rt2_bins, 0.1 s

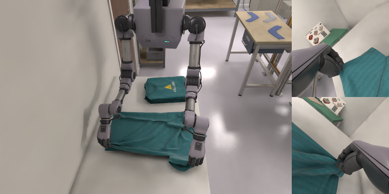R 583 -226 858, 16 3 -99, 97 17 16, 0, tips 16 44 122, 21 59 126, 5 58 126, -11 52 123, -29 51 109. L 619 278 885, 16 -2 -99, -98 9 -16, 0, tips 13 -47 120, 21 -55 125, 5 -56 125, -11 -51 122, -29 -52 109. Base. Camera 1183 217 1868, -71 -21 -67, -23 97 -6

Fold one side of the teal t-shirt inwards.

0 125 128 131 130 126 128 255 128 128 128 128 128 128 128 128 128 128 128 128 128 128 128 123 127 134 128 127 127 255 128 128 128 128 128 128 128 128 128 128 128 128 128 128 128 128 128 128
